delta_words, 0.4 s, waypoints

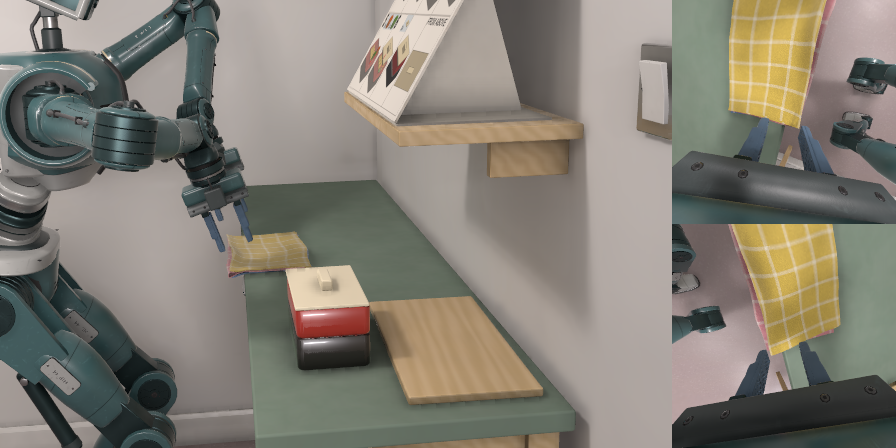R -197 416 1557, 30 95 10, 94 -31 11, 42. L -227 413 1778, 31 95 -4, -95 30 -11, 42. Base. Camera 1281, -1 24 97, 100 2 0

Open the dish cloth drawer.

R up 6 tipaway 0 L right 1 up 6 tipaway 0 B500500500
